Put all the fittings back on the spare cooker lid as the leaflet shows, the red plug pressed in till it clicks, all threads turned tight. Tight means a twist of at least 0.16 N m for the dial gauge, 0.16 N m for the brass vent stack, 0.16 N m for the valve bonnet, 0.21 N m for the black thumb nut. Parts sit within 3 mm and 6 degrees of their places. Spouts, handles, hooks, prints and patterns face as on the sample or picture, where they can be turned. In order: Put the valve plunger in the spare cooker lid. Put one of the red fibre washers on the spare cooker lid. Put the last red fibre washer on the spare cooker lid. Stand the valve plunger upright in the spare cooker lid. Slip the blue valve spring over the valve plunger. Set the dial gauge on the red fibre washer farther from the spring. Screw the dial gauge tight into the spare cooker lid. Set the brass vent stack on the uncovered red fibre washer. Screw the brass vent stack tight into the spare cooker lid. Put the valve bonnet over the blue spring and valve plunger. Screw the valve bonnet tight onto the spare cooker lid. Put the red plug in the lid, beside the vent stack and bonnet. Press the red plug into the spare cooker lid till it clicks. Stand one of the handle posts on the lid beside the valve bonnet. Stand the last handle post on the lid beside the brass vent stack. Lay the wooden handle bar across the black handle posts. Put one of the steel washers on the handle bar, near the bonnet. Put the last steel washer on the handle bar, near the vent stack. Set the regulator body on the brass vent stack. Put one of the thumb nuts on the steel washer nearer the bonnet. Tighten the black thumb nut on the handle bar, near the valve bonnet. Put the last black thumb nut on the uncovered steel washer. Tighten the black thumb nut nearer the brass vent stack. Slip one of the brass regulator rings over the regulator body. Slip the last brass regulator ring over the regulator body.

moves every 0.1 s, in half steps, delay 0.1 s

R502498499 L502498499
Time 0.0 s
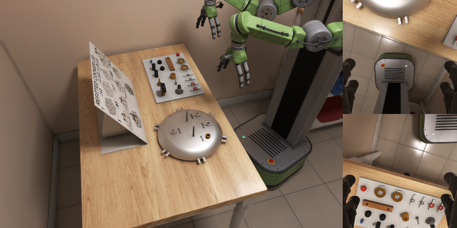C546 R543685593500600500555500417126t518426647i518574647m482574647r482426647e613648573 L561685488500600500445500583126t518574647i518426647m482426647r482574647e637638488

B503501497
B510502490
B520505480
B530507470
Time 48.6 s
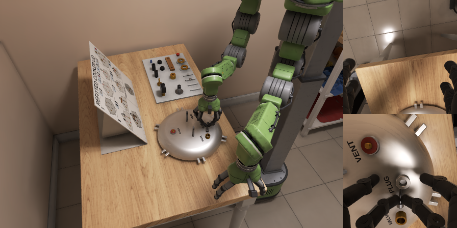C546 R532722452500600500600500496059t518463647i518537646m482508647r482492647e568679518 L547698354500600501400500492126t518574647i518426647m482426647r482574647e583652420

Rm500505500r500495500
Rr500495499
Rm500505499
Rm500505499r500495499
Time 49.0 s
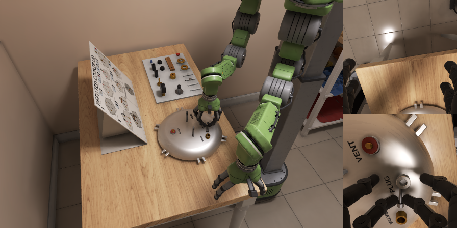C546 R532722452500600500600500496059t518463647i518537646m482512647r482489646e568679518 L547698354500600501400500492126t518574647i518426647m482426647r482574647e583652420

Rm500505499r500494500
Rm500506500r500493501
Rm500507501r500492501
Rm500506501
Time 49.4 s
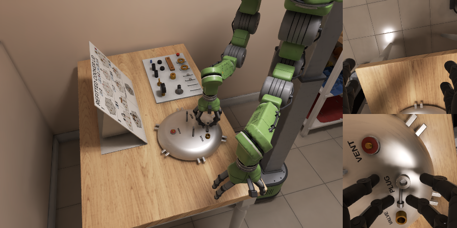C546 R532722452500600500600500496059t518463647i518537646m482518646r482481646e568679518 L547698354500600501400500492126t518574647i518426647m482426647r482574647e583652420

hold
hold
R503500493502502500500
R503502483504504499500m500501500
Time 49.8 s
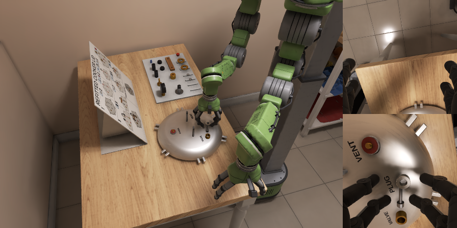C546 R532722451500600501600500496059t518463647i518537646m482522647r482478646e567678517 L547698354500600501400500492126t518574647i518426647m482426647r482574647e583652420

R500504478504504499500
R500508480504504499500
R502510487
R502510498
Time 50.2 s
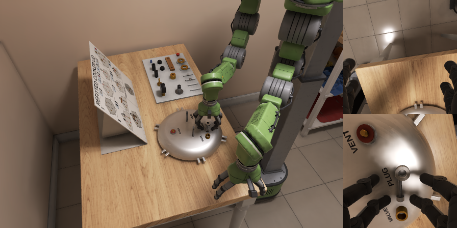C546 R532724447501600504600499493059t518463647i518537646m482523647r482477646e566677512 L547698354500600501400500492126t518574647i518426647m482426647r482574647e583652420

R500506502
hold
hold
hold
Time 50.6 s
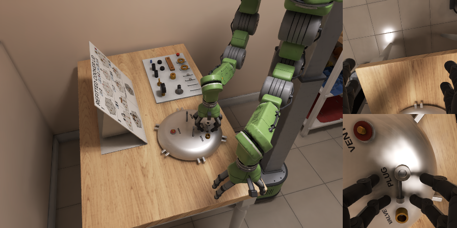C546 R532725447501600504600500493059t518463647i518537646m482523647r482478646e566677512 L547698354500600501400500492126t518574647i518426647m482426647r482574647e583652420

Rm500496501r500504501
hold
Rm500496501r500504501
R503500504m500496501r500504501
Rm500495501r500505501
